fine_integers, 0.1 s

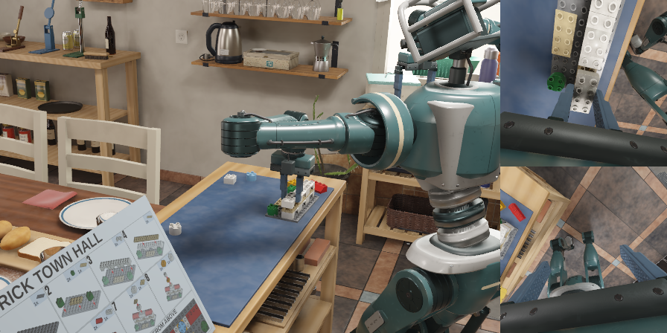R 323 -142 317, 0 0 -100, 0 -100 0, 110. L 289 288 73, 0 0 -100, -78 -62 0, 31. Base. Camera -1013 1104 722, 83 -44 -35, -46 -89 2
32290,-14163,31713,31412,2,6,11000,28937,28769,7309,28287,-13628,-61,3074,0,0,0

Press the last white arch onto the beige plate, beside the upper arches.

32271,-14148,31722,31417,1,2,11000,28957,28833,7317,28269,-13625,-13,0,15,3,-1
